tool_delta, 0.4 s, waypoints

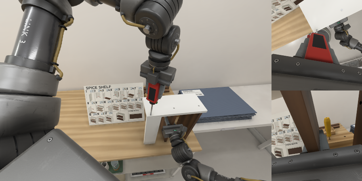R 192 577 411, -12 0 99, 99 0 12, 15. L 74 310 332, 0 100 1, 84 1 -54, 42. Base. Head 32 42. Camera 772, 0 67 75, 100 0 0

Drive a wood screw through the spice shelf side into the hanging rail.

R501499502502500500486 L502499514500499501491 B500500500
